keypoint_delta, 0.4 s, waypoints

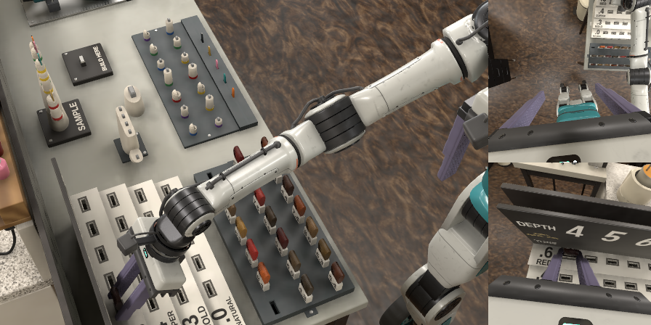R -204 1100 493, -50 84 -21, -39 0 92, 33. L 305 693 437, 0 100 0, -56 0 83, 128. Camera 1991, 1 81 59, 100 -1 0

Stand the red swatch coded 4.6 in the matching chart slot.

R500500500504500491496500509 L500500500
